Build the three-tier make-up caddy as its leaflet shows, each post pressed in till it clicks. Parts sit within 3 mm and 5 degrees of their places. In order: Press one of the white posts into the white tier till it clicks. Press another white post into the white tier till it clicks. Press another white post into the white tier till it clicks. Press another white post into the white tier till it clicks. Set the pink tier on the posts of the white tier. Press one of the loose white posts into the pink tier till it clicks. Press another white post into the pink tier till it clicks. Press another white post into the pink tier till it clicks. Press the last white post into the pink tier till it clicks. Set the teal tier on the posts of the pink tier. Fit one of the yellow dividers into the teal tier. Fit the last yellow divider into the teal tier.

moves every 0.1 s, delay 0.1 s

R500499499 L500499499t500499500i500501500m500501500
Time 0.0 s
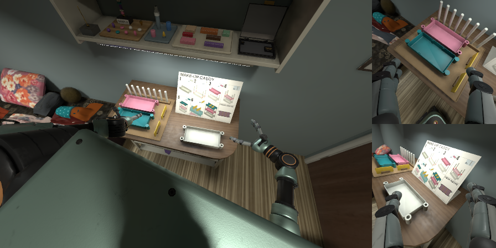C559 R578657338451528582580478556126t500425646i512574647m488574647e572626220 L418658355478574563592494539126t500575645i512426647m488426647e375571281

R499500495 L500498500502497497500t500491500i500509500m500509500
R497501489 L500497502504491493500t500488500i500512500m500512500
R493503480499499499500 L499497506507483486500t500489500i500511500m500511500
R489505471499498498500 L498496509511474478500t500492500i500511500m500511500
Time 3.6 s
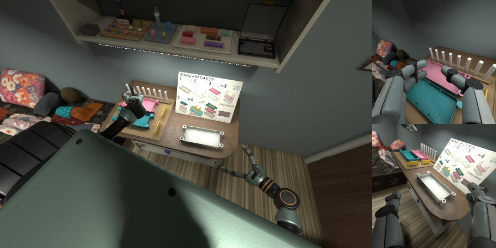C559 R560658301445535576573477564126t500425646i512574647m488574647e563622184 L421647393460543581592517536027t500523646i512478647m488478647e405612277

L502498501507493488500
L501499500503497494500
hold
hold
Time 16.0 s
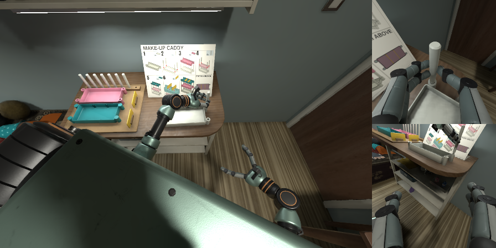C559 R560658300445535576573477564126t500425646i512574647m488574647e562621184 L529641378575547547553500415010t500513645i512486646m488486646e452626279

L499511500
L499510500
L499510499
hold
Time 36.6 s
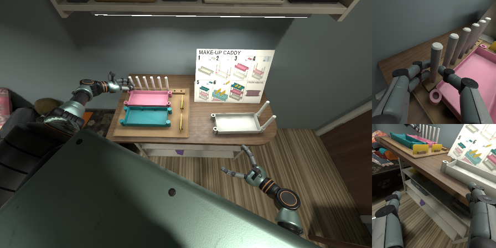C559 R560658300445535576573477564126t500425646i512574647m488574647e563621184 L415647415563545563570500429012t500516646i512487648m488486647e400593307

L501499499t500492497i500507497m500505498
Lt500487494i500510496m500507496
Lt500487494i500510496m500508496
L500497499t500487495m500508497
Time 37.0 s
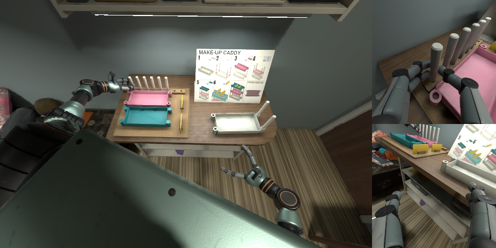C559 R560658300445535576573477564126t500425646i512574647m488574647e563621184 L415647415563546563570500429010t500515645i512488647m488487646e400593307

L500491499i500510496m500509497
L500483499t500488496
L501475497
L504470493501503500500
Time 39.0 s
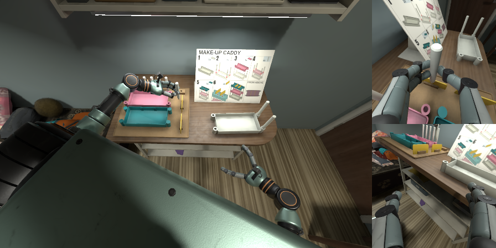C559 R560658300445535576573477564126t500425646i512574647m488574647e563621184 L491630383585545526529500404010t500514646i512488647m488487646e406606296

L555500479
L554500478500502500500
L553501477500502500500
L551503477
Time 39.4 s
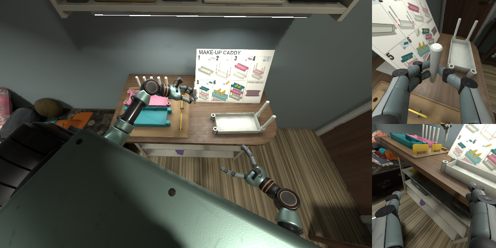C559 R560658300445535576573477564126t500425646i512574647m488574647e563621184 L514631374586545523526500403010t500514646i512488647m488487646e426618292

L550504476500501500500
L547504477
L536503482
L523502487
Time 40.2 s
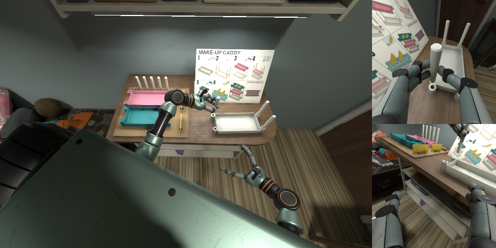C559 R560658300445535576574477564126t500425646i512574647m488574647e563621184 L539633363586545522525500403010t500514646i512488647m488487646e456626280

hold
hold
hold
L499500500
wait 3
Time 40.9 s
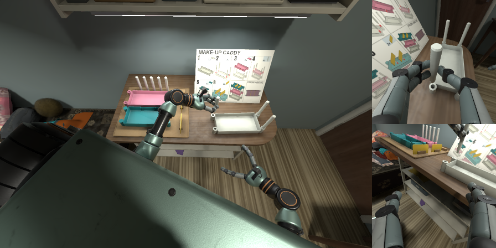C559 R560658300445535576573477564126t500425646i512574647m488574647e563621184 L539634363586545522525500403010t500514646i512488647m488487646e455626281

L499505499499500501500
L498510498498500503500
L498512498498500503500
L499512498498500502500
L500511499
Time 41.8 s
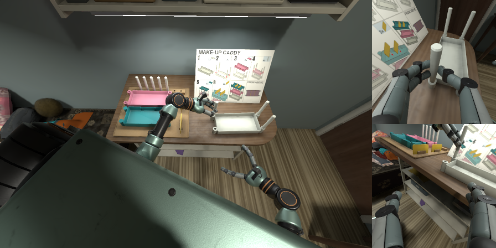C559 R560658300445535576573477564126t500425646i512574647m488574647e562621184 L538642363585549520525498403010t500514646i512488647m488487646e456626280

L499510499
L499510499
hold
hold
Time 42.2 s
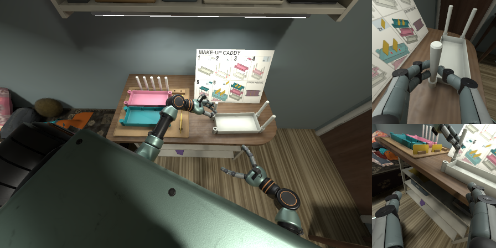C559 R560658301445535576573477564126t500425646i512574647m488574647e563621184 L539644364585548521525498403009t500514646i512488647m488487646e456626280

L499502499t500491496i500507497m500506498
L499498499t500497499i500503499m500502499
L499497499t500501500i500499500m500499500
L499498499t500502500i500498500m500498500
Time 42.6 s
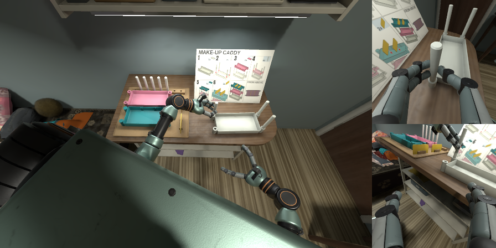C559 R560658300445535576574477564126t500425646i512574647m488574647e562621184 L538644363585549521525498403011t500515646i512487647m488486646e455626280

Lt500503500i500497500m500497500
Lt500504500i500496500m500496500
Lt500509499i500490499m500491500
Lm500493500
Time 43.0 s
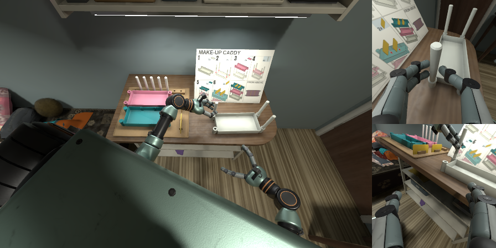C559 R560658300445535576573477564126t500425646i512574647m488574647e563621184 L538644363585549521525498403019t500519646i512484647m488483646e456626280

Lt500505500i500494500
L498498499m500498500
L493494498
L487489497
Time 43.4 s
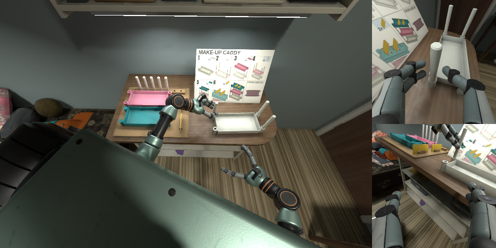C559 R560658300445535576573477564126t500425646i512574647m488574647e562621184 L538643363585549520525498403032t500525646i512476647m488477646e455626280

L478485496
L470483498t500499500i500501500
L460489507500498499500t500496499i500504499m500502500
L454498516500496499500t500498500i500502500
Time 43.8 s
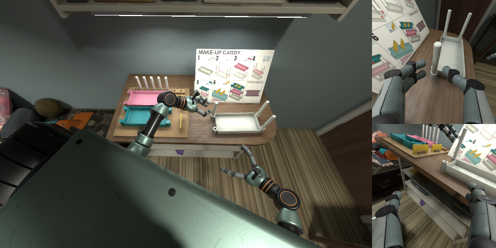C559 R560658300445535576573477564126t500425646i512574647m488574647e562621184 L528637362584549521525498403031t500525646i512476647m488477646e446626280

L451503522500495499500t500496499i500504499m500503500
L450505524501495500500t500500501i500499500m500500501
L450505525501495500500t500501500i500499500
L451505524501495500500m500499500
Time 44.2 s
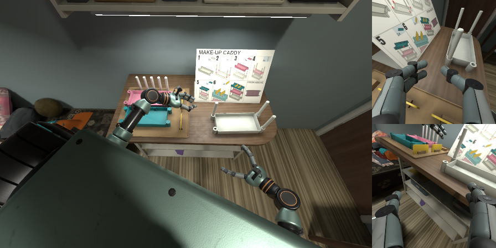C559 R560658300445535576573477564126t500425646i512574647m488574647e563621184 L507639372583549527532498405027t500522645i512479646m488478647e424620285

L449505523501495500500
L449504522501494499500
L450503520501494499500
L450502518500494500500
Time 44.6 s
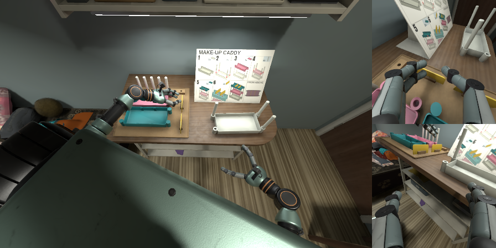C559 R560658300445535576573477564126t500425646i512574647m488574647e563621184 L486641382581548534539498408029t500523645i512478646m488478647e407610290

L449501517500494500500
L447501517501494500500
L448501516501493500500
L448500516501493500500
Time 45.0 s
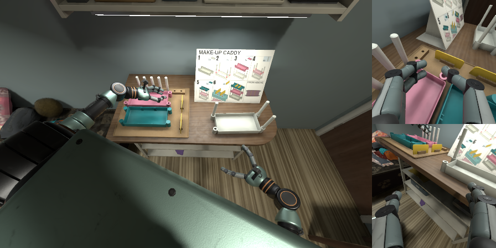C559 R560658300445535576573477564126t500425646i512574647m488574647e563621184 L464642389578548541547499412029t500523645i512478646m488478647e395599292

L448499515501493500500
L448499514501492500500
L448499515501491500500
L448498516501490500500
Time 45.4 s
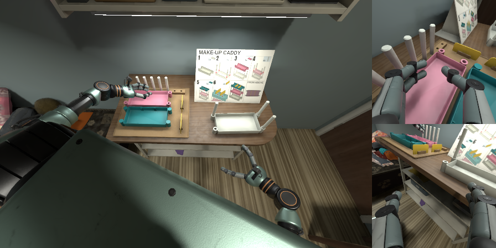C559 R560658300445535576573477564126t500425646i512574647m488574647e563621184 L441642396573547549556500417029t500523645i512478646m488478647e388589293

L452497518500490500500
L456497519500489500500
L468497516501491500500
L480497512501493501500
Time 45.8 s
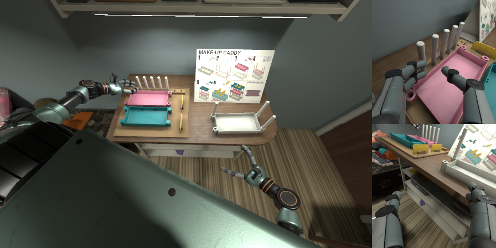C559 R560658300445535576573477564126t500425646i512574647m488574647e563621184 L422642404565547559568499426029t500523645i512478646m488478647e387585295

L492498506
hold
L500498499
hold
L501499499
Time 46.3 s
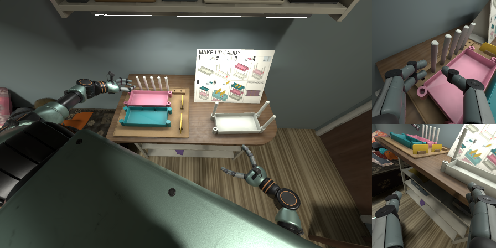C559 R560658300445535576573477564126t500425646i512574647m488574647e563621184 L418641407562547562571500429029t500523645i512478646m488478647e387586296

L506502503
L510505507500499499500
L514508511
L515510513t500496500i500504500m500504500
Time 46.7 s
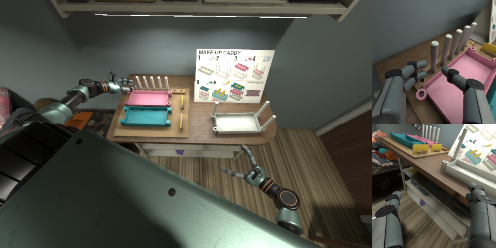C559 R560658300445535576573477564126t500425646i512574647m488574647e563621184 L420643409562547563571500429029t500523645i512478646m488478647e390588297

L515509513m500505500
L512507510t500496500i500505500m500505500
Lt500496500i500505500m500505500
L502499500t500496500i500505500m500505500
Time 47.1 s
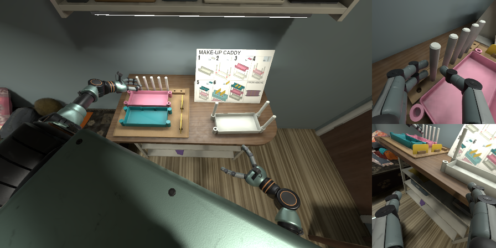C559 R560658300445535576573477564126t500425646i512574647m488574647e563621183 L425647414562546563571500430021t500520645i512482646m488482647e398595302

Lt500496500i500505500m500505500
Lt500496500i500505500m500505500
Lt500501500i500505500m500505500
Lt500498499i500502499m500502499
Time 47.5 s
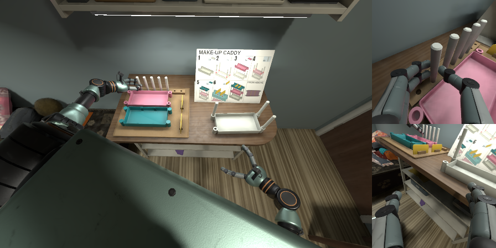C559 R560658300445535576573477564126t500425646i512574647m488574647e563621184 L426647415562547563571500430013t500516646i512486647m488486647e399595303

Lt500493497i500504498m500505498
Lt500487495i500506497m500507497
Lt500487495i500507497m500508497
Li500508497
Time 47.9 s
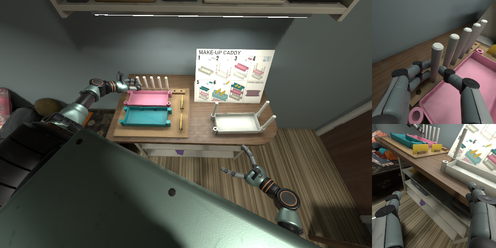C559 R560658300445535576573477564126t500425646i512574647m488574647e563621184 L426647415562547563571500430011t500516645i512488646m488488647e399595303

Lm500509497
L501498498
hold
hold
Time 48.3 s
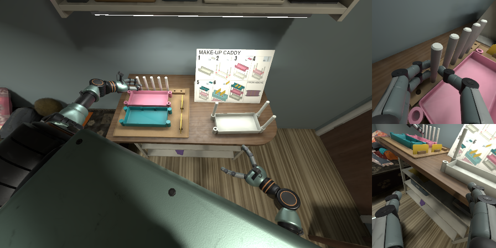C559 R560658300445535576573477564126t500425646i512574647m488574647e563621184 L426647414562547563571500430010t500515645i512488646m488487647e399595302

hold
L501491499
L501482499
L501474497500501500500
L504470493500503500500
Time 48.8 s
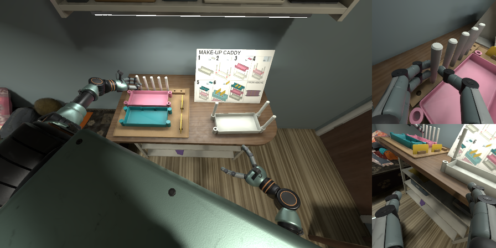C559 R560658300445535576573477564126t500425646i512574647m488574647e563621183 L426644414562547563571500430010t500515645i512488646m488487647e397594301

L514470483500509500500
L526472473500515500500
L537479467500517500500
L544487466500516500500
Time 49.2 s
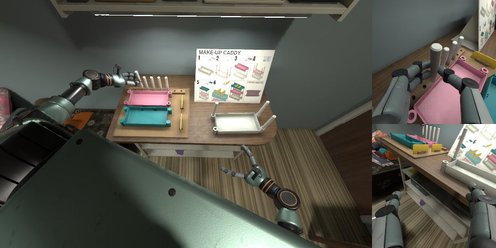C559 R560658300445535576573477564126t500425646i512574647m488574647e563621184 L432632408569547555562500422010t500515645i512488646m488488647e389585299

L547493468500515499500
L548495470500514499500
L550497470500512500500
L551498470500511500500
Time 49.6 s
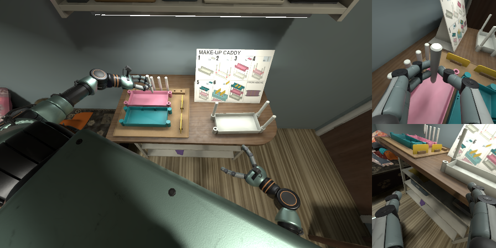C559 R560658300445535576573477564126t500425646i512574647m488574647e563621184 L451629395579547539544499410010t500515645i512488646m488488647e387584297

L551499470500511500500
L550499472500510500500
L550500472500509500500
L551500471500509500500
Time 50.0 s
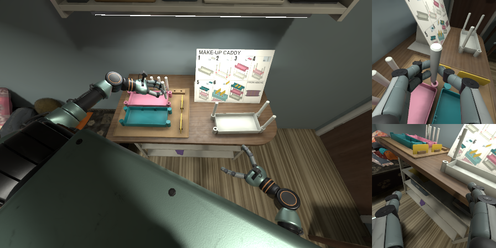C559 R560658300445535576573477564126t500425646i512574647m488574647e563621184 L473629383584547526530500405010t500515645i512488646m488488647e392593295

L549500471500508500500
L551501470500508500500
L550501470501507500500
L549501470500507500500
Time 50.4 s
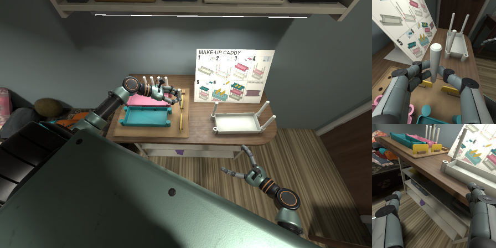C559 R560658300445535576573477564126t500425646i512574647m488574647e563621184 L494630371587547516519500402010t500515645i512488646m488488647e405607292

L550501469500507500500
L549501468500507500500
L548501467500506500500
L548501467500506500500
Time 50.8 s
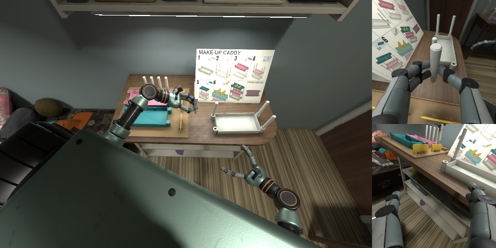C559 R560658300445535576573477564126t500425646i512574647m488574647e563621184 L515631359588547508509500400010t500515645i512488646m488488647e425620286

L546502468500506500500
L542502469500505500500
L532502475500504500500
L521501483m500509496
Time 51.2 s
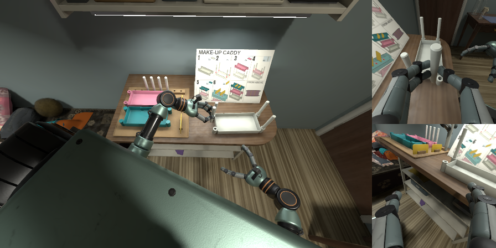C559 R560658300445535576574477564126t500425646i512574647m488574647e562621184 L534632345588547501501500400010t500515645i512488646m488488647e448627276

L510500492
L502500497500501500500
hold
L499499500
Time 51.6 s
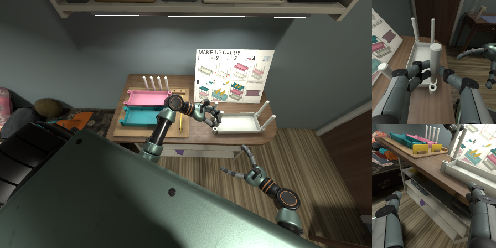C559 R560658300445535576574477564126t500425646i512574647m488574647e562621184 L540633341588547499499500400010t500515645i512488646m488488647e456627272

hold
hold
hold
L499500500
hold
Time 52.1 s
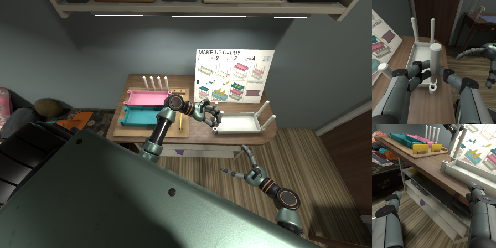C559 R560658300445535576573477564126t500425646i512574647m488574647e562621184 L540633341588547499499500400010t500515645i512488646m488488647e456627272

hold
hold
L498505499
L497512499500500501500
L497514499
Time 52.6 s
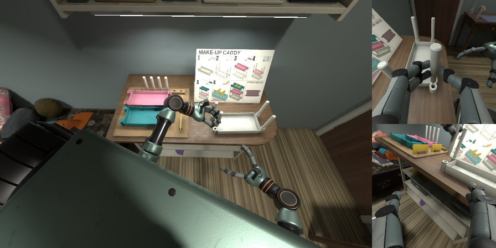C559 R560658300445535576573477564126t500425646i512574647m488574647e562621184 L539635341588547499499500400010t500515645i512488646m488488647e456627272

L498512499
L499511499
L499511499
L499511499
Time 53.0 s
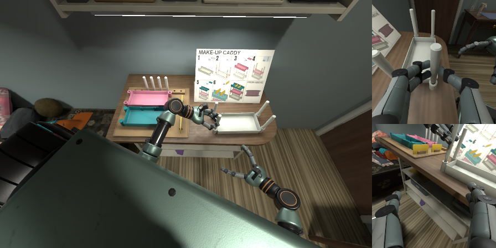C559 R560658300445535576573477564126t500425646i512574647m488574647e563621184 L539640341588548499499500400010t500515645i512488646m488488647e455627271

L499511499
L499510499
L499510499
L499510499
